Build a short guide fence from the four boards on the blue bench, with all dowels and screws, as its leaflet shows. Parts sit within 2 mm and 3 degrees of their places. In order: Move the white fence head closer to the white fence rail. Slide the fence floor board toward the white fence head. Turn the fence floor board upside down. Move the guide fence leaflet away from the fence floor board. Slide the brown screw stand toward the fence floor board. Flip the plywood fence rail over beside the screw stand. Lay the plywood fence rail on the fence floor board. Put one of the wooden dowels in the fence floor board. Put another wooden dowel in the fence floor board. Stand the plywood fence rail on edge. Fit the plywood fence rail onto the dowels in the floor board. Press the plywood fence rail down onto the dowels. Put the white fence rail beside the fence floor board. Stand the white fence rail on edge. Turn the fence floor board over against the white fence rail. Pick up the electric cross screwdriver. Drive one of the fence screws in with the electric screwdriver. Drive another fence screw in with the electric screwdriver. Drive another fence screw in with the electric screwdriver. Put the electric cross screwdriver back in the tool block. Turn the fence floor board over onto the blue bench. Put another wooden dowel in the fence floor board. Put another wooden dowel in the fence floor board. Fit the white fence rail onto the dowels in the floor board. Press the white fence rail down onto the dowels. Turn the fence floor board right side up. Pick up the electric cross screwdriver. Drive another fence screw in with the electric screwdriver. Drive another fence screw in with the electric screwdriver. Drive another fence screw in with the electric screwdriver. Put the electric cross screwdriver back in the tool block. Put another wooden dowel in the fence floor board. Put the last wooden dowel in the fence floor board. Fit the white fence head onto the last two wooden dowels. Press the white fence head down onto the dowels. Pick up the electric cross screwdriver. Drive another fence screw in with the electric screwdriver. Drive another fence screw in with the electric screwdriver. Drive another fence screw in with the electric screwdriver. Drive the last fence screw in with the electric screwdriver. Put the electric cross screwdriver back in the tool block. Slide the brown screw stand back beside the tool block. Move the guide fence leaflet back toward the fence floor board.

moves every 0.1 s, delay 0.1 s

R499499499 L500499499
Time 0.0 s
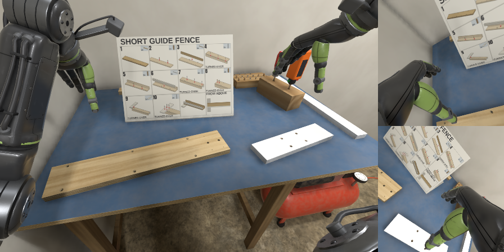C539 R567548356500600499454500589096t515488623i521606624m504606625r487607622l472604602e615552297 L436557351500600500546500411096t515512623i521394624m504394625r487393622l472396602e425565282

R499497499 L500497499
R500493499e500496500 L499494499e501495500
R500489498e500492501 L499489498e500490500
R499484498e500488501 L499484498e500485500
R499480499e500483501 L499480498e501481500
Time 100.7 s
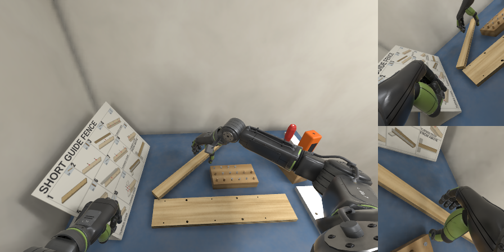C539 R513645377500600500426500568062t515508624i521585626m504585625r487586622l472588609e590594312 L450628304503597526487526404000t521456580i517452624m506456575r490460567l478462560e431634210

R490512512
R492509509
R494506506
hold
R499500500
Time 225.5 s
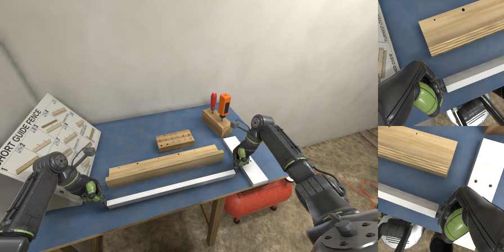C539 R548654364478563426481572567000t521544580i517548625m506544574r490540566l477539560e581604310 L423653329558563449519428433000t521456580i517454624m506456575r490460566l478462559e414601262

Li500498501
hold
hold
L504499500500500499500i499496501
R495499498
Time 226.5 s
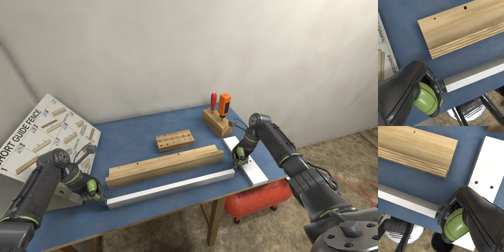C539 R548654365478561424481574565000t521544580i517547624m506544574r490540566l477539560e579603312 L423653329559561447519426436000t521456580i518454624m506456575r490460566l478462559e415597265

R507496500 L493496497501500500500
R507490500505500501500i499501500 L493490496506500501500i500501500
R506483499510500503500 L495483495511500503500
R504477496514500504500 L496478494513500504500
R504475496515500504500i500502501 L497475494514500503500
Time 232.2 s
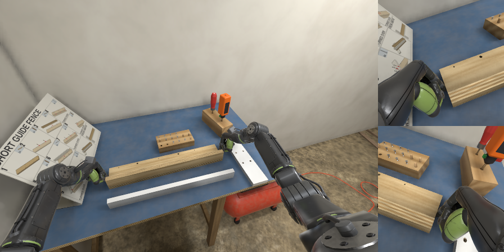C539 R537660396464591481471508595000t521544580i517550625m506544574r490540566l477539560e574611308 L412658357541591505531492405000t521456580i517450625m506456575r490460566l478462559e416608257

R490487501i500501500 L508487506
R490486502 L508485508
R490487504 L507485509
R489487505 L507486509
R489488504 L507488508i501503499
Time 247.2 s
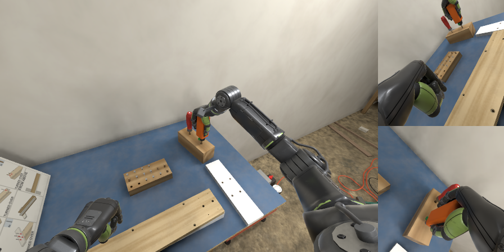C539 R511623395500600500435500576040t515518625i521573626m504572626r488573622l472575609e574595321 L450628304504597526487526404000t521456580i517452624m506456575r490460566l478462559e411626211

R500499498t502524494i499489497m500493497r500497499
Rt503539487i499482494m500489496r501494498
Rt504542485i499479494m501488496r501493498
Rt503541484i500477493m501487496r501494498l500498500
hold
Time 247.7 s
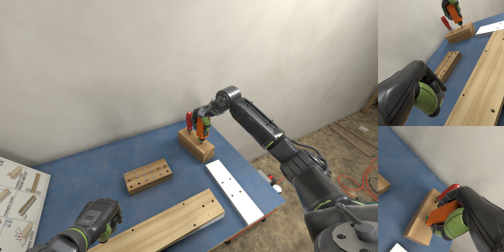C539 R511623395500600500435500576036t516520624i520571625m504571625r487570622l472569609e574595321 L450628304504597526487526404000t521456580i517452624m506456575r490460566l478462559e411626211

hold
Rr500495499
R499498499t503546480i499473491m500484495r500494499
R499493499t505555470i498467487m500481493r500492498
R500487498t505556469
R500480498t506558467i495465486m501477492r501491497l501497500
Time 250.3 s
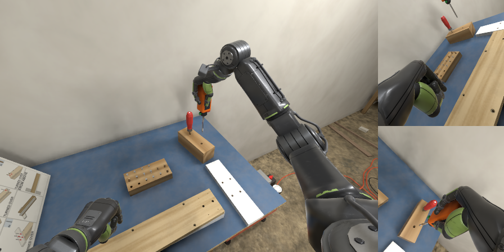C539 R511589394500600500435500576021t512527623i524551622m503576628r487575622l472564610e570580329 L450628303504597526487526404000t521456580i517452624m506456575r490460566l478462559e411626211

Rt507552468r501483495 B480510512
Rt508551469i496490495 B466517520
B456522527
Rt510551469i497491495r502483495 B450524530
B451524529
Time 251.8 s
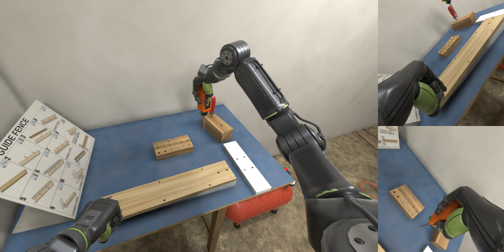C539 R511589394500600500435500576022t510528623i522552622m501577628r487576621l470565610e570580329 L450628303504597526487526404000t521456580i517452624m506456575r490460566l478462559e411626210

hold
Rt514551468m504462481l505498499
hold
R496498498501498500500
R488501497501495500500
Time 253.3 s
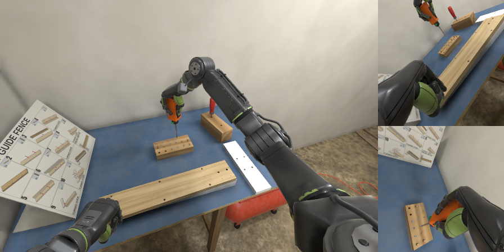C539 R481603394498600503408497538022t510528623i522552622m502577628r487576621l470564609e549583332 L450628303504597526487526404000t521456580i517452624m506456575r490460566l478462559e412626211

R491517499
R497507498
hold
hold
Rt517552467
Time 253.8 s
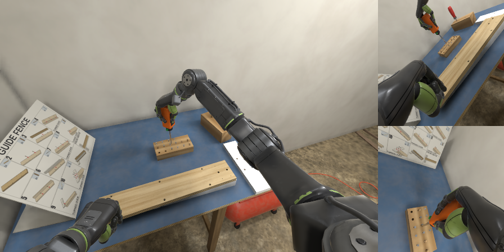C539 R476611394498600503407497535022t511528623i522552622m502577628r487576621l470564609e546586331 L450628303504597526487526404000t521456580i517452624m506456575r490460566l478462559e412626211

R501498496500500500500
R503499489499500501500
R504499486498500501500
R503498490
hold
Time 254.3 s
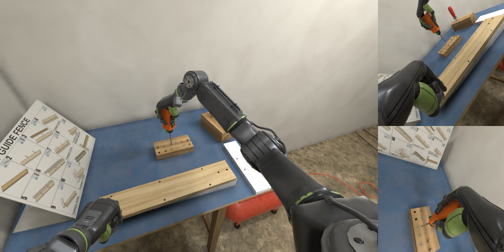C539 R477612390497600501407497536022t513529623i522553622m502578628r487576621l470563609e549588330 L450628303504597526487526404000t521456580i517452624m506456575r490460566l478462559e412626211

hold
hold
R499501499
R498505498
R498506498
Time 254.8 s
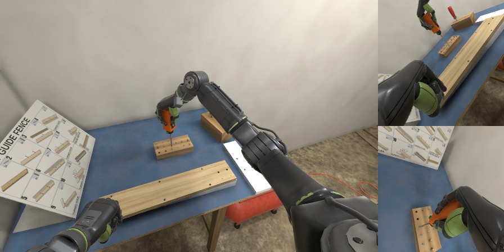C539 R477612390497600501407497536022t513529623i522553622m502578628r487576621l470563609e549588330 L450628303504597526487526404000t521456580i517452624m506456575r490460566l478462559e412626211

R499504498
R501505498
R501507499
R501508500500500500500
hold
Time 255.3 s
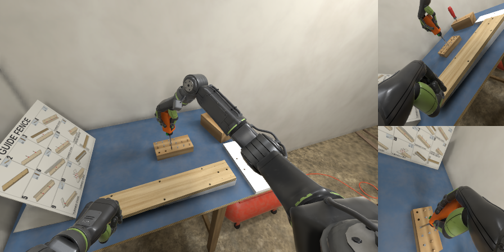C539 R476614390496600502407496536022t513529623i522553622m502577627r487576621l470563609e548589330 L450628304504596526487526404000t521456580i517452624m506456575r490460566l478462559e411626212

Ri498490495m503462481r501487497l506500500
hold
hold
Rt511549468i496485493r502487497l506503500
Rt508547469i496481491
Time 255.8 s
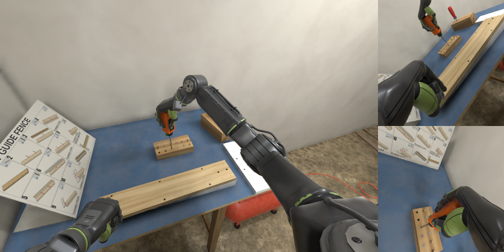C539 R476614390496600502407496535021t520531623i524558623m499577627r486572621l471558608e548589330 L450628304504596526487526404000t521456580i517452624m506456575r490460566l478462559e412626212

hold
Rt506547470r503489497l507507501
hold
hold
R502501499t504546470i495479490m507463481r503489497
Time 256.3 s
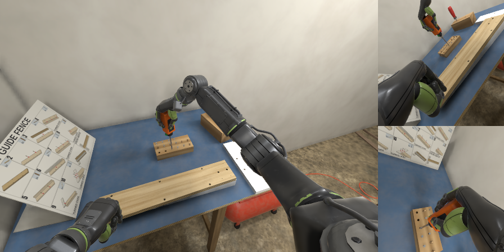C539 R476614390496600502407495535021t521532623i524558623m498576627r486571620l471557608e548589330 L450628304504596526487526404000t521456580i517452624m506456575r490460566l478462559e412626211

R502498499
R502494499t503546470l507507501
R501490498
R500485498t499547470i492480489m505464482r502490498l505502500
R500483497m505465483l503502499
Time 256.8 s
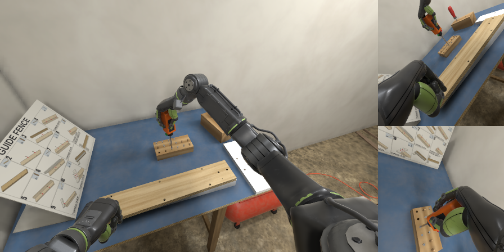C539 R477613390497600501407496536019t525531623i528556623m500574626r487568620l476563609e549589329 L450628303504597526487526404000t521456580i517452624m506456575r490460566l478462559e412626211

R500483498t498547471i493479490l495502500
R500483499i497480491r502489497l495503500
R500483499t502548470i498482492
R500484498i498483492l500498500
R500489498
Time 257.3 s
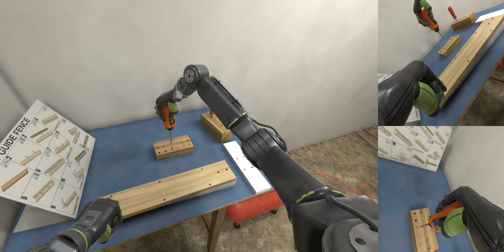C539 R477605390496600501407496536022t517529624i521557623m499576627r486571621l472567609e548585331 L450628303504597526487526404000t521456580i517452624m506456575r490460566l478462559e412626211

Rr503486496l500497500
hold
hold
R496485494t504549470i499485493l500497499
R491473487500499500500
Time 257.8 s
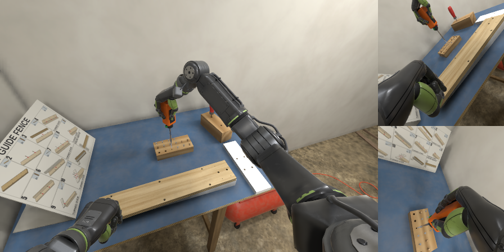C539 R477603390496600501407496536022t517529624i521557623m500576627r487571621l472566609e548584332 L450628303504597526487526404000t521456580i517452624m506456575r490460566l478462559e412626211

R482473475500496500500
R474483463500492499500i497484493l501497500
R468491456500489499500
R467495455500488500500
R467498455500488500500
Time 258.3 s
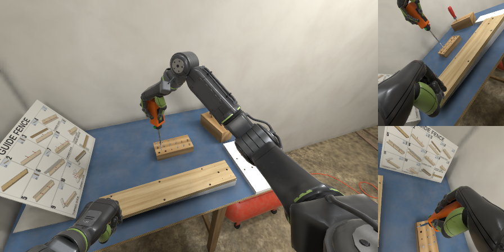C539 R466594376497600500403497526022t517529624i522556623m501576627r488571622l471566609e543583332 L450628303504597526487526404000t521456580i517452624m506456575r490460566l478462559e412626211

R468499455500488500500t503550469i498486493m504464483l502496499
R468498455500488500500
R467497455499488500500
R467497455499488500500
R468498455500488500500
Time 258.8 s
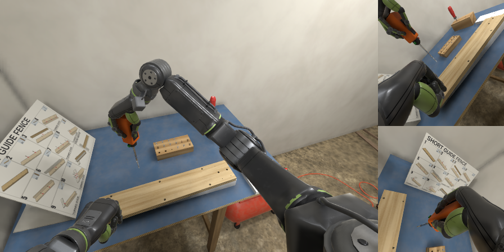C539 R449594351497600499400497503023t516528624i522555623m502576627r488571622l471566609e532586330 L450628303504597526487526404000t521456580i517452624m506456575r490460566l478462559e412626211

R468499455500488500500
R469501457500489500500
R477508468500494500500r502486495l503496499
R487513480500498500500
R496510491
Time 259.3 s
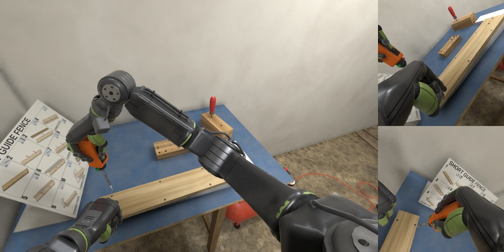C539 R433595330498600498401498484023t515528624i522555623m502576627r488572622l471566609e519587325 L450628304504596526487526404000t521456580i517452624m506456575r490460566l478462559e412626211

Rr502487496l503497499
hold
hold
R501498499
Ri498488494l503497500
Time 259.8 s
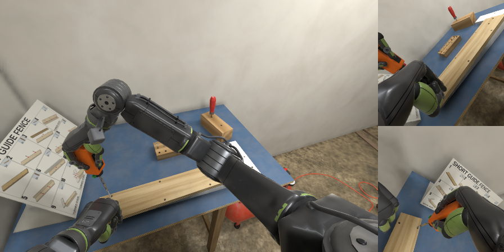C539 R431598327498600498401498484023t515528624i522555623m502576627r488572621l472568609e519589324 L450628303504596526487526404000t521456580i517452624m506456575r490460566l478462559e412626211

hold
R502498499
hold
hold
hold
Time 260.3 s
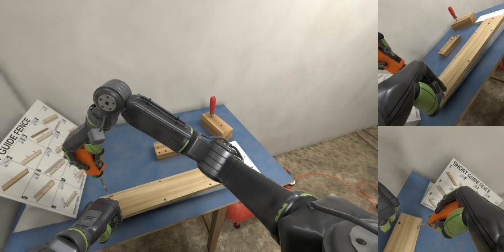C539 R431599327498600498401498484023t515528624i523554623m503576627r489573621l472568609e519589324 L450628303504596526487526404000t521456580i517452624m506456575r490460566l478462559e412626211

R501500501502500500500
R500501502503500499500
hold
hold
hold
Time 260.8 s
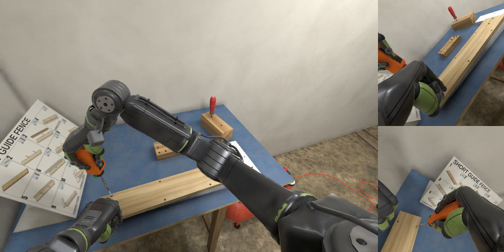C539 R431599328499600500401499484023t515528624i523554623m503576627r489573621l472568609e519589324 L450628303504596526487526404000t521456580i517452624m506456575r490460566l478462559e412626211

R501499499
R501501499
R501503499
R501503500
R501503500
R502503499
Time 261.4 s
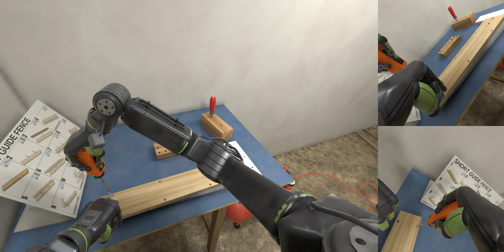C539 R431601328499600500401499484023t515528624i523554623m503576627r489573621l472568609e519590324 L450628303504596526487526404000t521456580i517452624m506456575r490460566l478462559e412626211

R502503499
R501502499
R501503499
R501503499
R501503499
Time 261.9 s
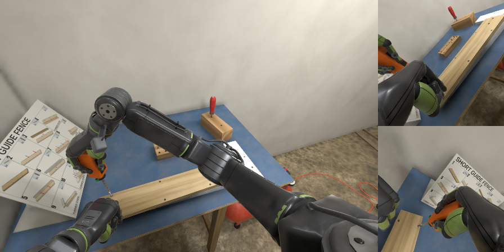C539 R431604328499600500401499484023t515528624i523554623m503576627r489573621l472568609e520591323 L450628303504596526487526404000t521456580i517452624m506456575r490460566l478462559e412626211

R501503499
R501503499
R501504500
R501505500
R501498500t506550470r501487496
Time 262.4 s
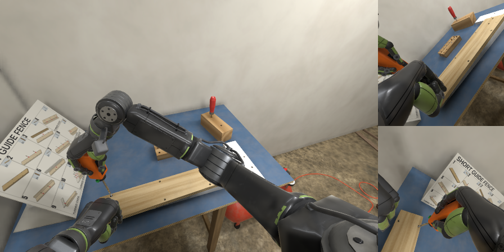C539 R431605328498600501401498484023t515528624i523554623m503576627r489573621l472568609e520592323 L450628304504596526487526404000t521456580i517452624m506456575r490460566l478462559e412626211

hold
hold
hold
R502498498
hold
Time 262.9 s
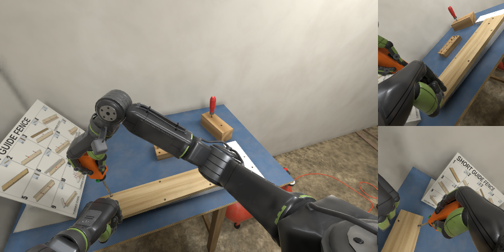C539 R431605328499600500401499484023t514528624i523554623m503576627r489573621l472569609e520592323 L450628304504596526487526404000t521456580i517452624m506456575r490460566l478462559e412626211

hold
R501499500
R501502500
R501505499
R502507499
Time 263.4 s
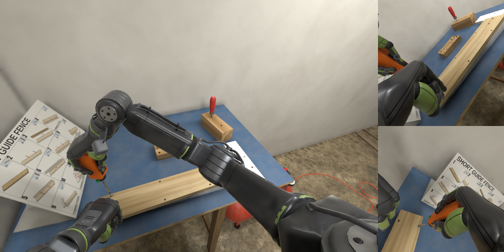C539 R431605328498600501401499484023t514528624i523554623m503576627r489573621l472569609e520592323 L450628304504596526487526404000t521456580i517452624m506456575r490460566l478462559e412626211

R502510500
R502512501t507551470i497490495
R502513501
R502514501t509553466i497482489m501471490r499493499l500497499
hold
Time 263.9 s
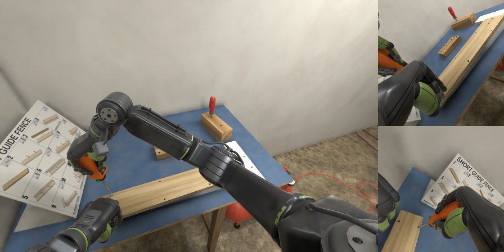C539 R430606328497600501401498483023t513528624i522554622m503576627r489573621l472569609e520593324 L450628304504596526487526404000t521456580i517452624m506456575r490460566l478462559e411626212

R502515502
R502515502
hold
R502515502
R502515502
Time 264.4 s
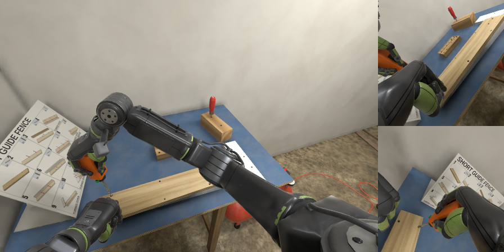C539 R430606328497600501401498483021t515529623i523554622m500576627r487574621l470568609e520593324 L450628304504596526487526404000t521456580i517452624m506456575r490460566l478462559e411626212

hold
R502515501
R502515501
R503515502
R503515502
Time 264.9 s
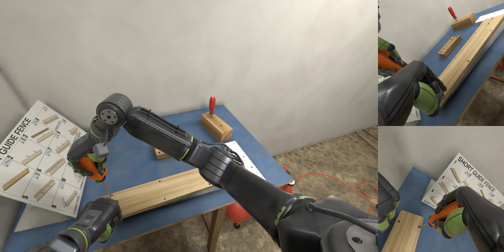C539 R430607328497600501401498483021t515529623i523554622m500576627r487574621l470568609e520593323 L450628304504596526487526404000t521456580i517452624m506456575r490460566l478462559e411626212

hold
R502515502
R502515502
hold
R503515501
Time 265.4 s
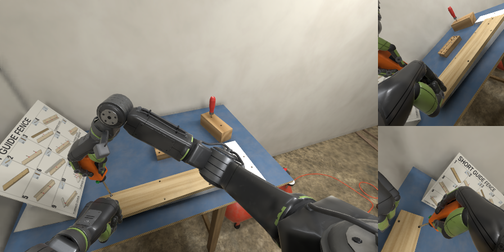C539 R430607328497600501401498483021t515529623i523554622m500576627r487574621l470568609e520594323 L450628304504596526487526404000t521456580i517452624m506456575r490460566l478462559e411626212

R502515502
R502515502
hold
R503515502
R503515502
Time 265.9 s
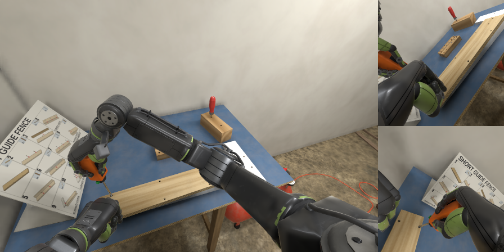C539 R430608328497600501402498483021t515529623i523554622m500576627r487574621l470569609e520594323 L450628304504596526487526404000t521456580i517452624m506456575r490460566l478462559e411626212

hold
R502515501
R502515502
R502515502
R502515502
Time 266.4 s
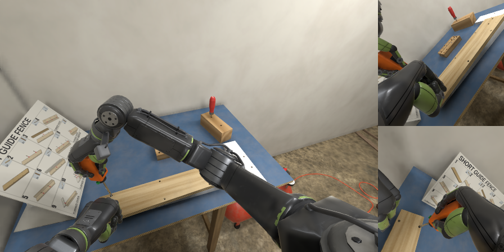C539 R430608328497600501402498483021t515529623i523554622m500577627r487574621l470569609e520594323 L450628304504596526487526404000t521456580i517452624m506456575r490460566l478462559e411626212

hold
R503515501
R503515501
R502515502
R502515502
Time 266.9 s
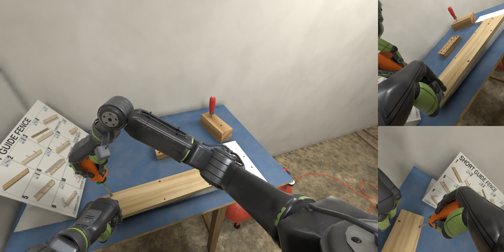C539 R430609328497600501402498483021t514529623i523554622m500577627r487574622l470569609e520594323 L450628304504596526487526404000t521456580i517452624m506456575r490460566l478462559e411626212

hold
R502515502
R502515502
hold
R503515502
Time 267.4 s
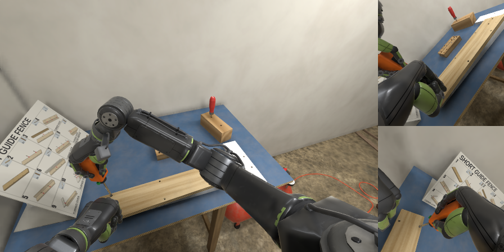C539 R430609328498600501402498482021t514529623i523553622m500577627r487574622l470569609e520594323 L450628304504596526487526404000t521456580i517452624m506456575r490460566l478462559e411626212

R502515502
R502515502
R502515501
hold
R502515502
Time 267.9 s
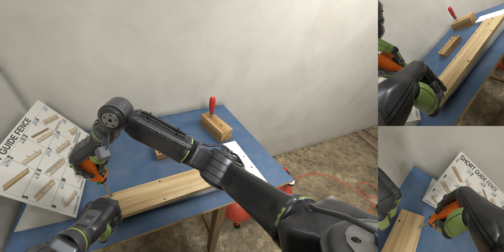C539 R430610328498600501402498482021t514529623i523553621m500577627r487574622l470569609e520595323 L450628304504596526487526404000t521456580i517452624m506456575r490460566l478462559e411626212

R502515502
hold
R503515502
hold
R502515502
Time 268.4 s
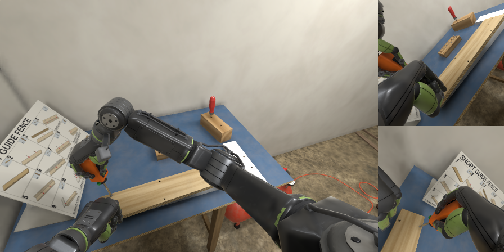C539 R430610328498600502402498482021t514529623i523553621m500577627r487574622l470569609e520595323 L450628304504596526487526404000t521456580i517452624m506456575r490460566l478462559e411626212

hold
R502515501
hold
R502515502
R502515502
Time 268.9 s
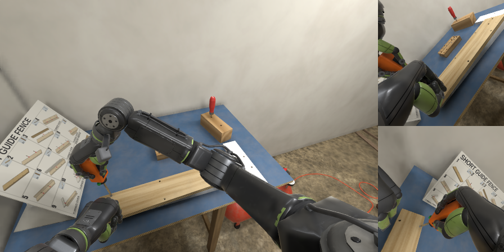C539 R430610328498600502402498482021t514529623i523553621m500577627r487574622l470569609e520595323 L450628304504596526487526404000t521456580i517452624m506456575r490460566l478462559e411626212

hold
R502516501
hold
hold
R502515502
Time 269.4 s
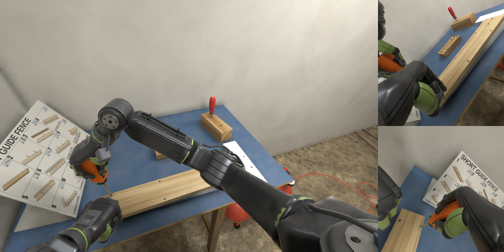C539 R430610328498600502402498482021t513529623i522553621m500577627r487575622l470570609e520595323 L450628304504596526487526404000t521456580i517452624m506456575r490460566l478462559e411626212

hold
hold
R502515502
hold
hold
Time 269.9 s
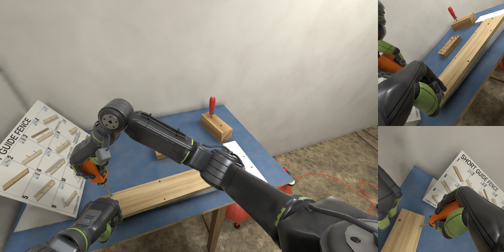C539 R430611328498600502402498482021t513529623i522553621m500577627r487575622l470570609e520595323 L450628304504596526487526404000t521456580i517452624m506456575r490460566l478462559e411626212

R502515501
hold
hold
R502515502t512552467i498486492
R502514502
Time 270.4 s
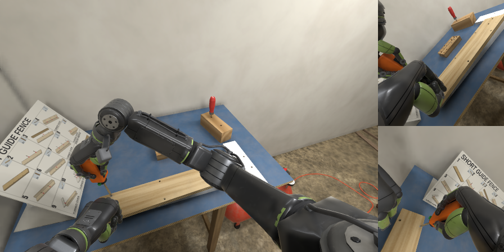C539 R430611328498600502402498482021t511528623i522550620m501577627r487575622l470571609e520595323 L450628304504596526487526404000t521456580i517452624m506456575r490460566l478462559e411626212

R502510502
R502504502
R502498502
R502491502
R502481500
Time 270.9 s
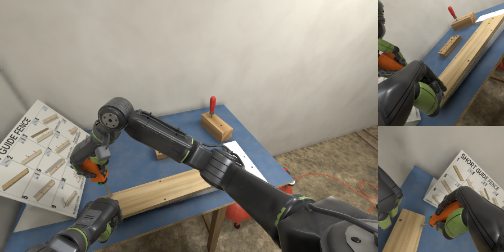C539 R431610328499600500401499483021t511528623i521551621m500577627r486575622l469570609e521595322 L450628304504597526487526404000t521456580i517452624m506456575r490460566l478462559e412626211

R502476498t511551468i499483490l505496500
R501483497
R501493499
hold
hold
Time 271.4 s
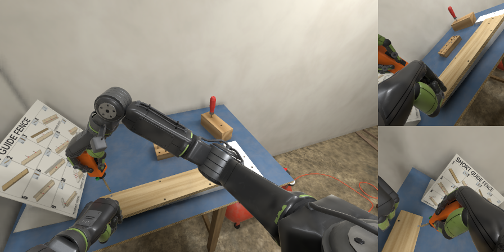C539 R431604328499600500401499484021t512529623i521552621m499577627r486574622l469569609e519591323 L450628303504596526487526404000t521456580i517452624m506456575r490460566l478462559e412626211

R509497509500503500500
R519497520500505500500
R528497530500507500500
R532497536500509500500t509551468m506469489r502491498
R534497539500510500500
